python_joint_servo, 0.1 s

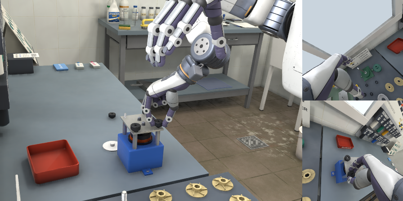R joints 112 27 -125 122 -114 84 -45, 483 -142 141, 0 -1 -100, 79 -62 0, 16, tips 16 32 124, 23 62 125, 5 64 125, -10 43 56, -22 41 51. L joints 103 35 -73 101 71 -96 62, 572 117 391, 0 0 -100, -100 0 0, 96, tips 15 12 123, 21 -106 124, 4 -106 125, -13 -107 122, -28 -104 102. Torso joints 741. Base. Camera 819 528 505, -39 -84 -38, -92 39 6
right.servo_j([1.959, 0.467, -2.183, 2.135, -1.991, 1.473, -0.778])
right.gripper.move(0.016)
right.move_thumb(0.016, 0.032, 0.124)
right.move_index(0.023, 0.062, 0.125)
right.move_middle(0.005, 0.064, 0.125)
right.move_ring(-0.010, 0.043, 0.056)
right.move_little(-0.022, 0.041, 0.051)
left.servo_j([1.797, 0.607, -1.269, 1.756, 1.244, -1.681, 1.079])
left.gripper.move(0.096)
left.move_thumb(0.015, 0.012, 0.123)
left.move_index(0.021, -0.106, 0.124)
left.move_middle(0.004, -0.106, 0.125)
left.move_ring(-0.013, -0.107, 0.122)
left.move_little(-0.028, -0.104, 0.102)
torso.move(0.741)
base.move(0.000, 0.000, 0.000)

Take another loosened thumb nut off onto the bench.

right.servo_j([1.988, 0.668, -2.229, 2.252, -2.246, 1.200, -1.223])
right.gripper.move(0.001)
right.move_thumb(0.015, 0.052, 0.116)
right.move_index(0.022, 0.053, 0.122)
right.move_middle(0.006, 0.054, 0.121)
right.move_ring(-0.010, 0.042, 0.056)
right.move_little(-0.021, 0.041, 0.051)
left.servo_j([1.800, 0.603, -1.269, 1.755, 1.244, -1.684, 1.081])
